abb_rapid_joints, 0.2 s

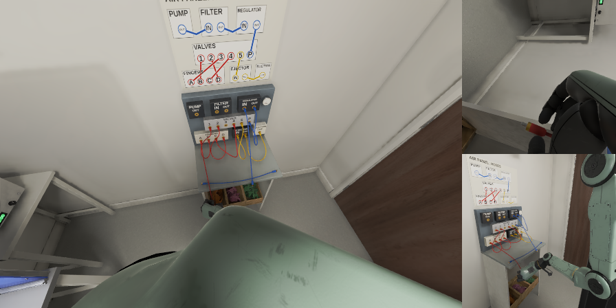R joints 78 -17 98 54 -57 -143, 300 -342 700, 27 -71 -65, 90 42 -8, 11, tips 22 35 128, 23 78 130, 8 52 89, -13 48 79. Torso joints 652. Base. Head -65 52. Camera 61 -68 1625, 26 -56 -79, -91 -42 0
MoveAbsJ [77.6,-16.8,97.7,54.0,-56.7,-143.3], vmax, fine, tool0;
g_MoveTo 11.1;
Set_thumb [22.3,34.8,128.4];
Set_index [23.3,77.5,130.3];
Set_middle [8.3,52.4,89.0];
Set_ring [-13.5,48.1,79.4];
Set_torso [651.6];
Set_base [0.0,0.0,0.0];
Set_head [-65.5,51.9];

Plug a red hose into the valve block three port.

g_MoveTo 4.7;
Set_thumb [22.3,39.8,128.4];
Set_index [24.3,72.5,130.3];
Set_middle [8.3,52.4,89.1];
Set_ring [-13.5,48.4,79.0];
Set_base [0.2,0.0,0.0];
Set_head [-65.4,52.0];
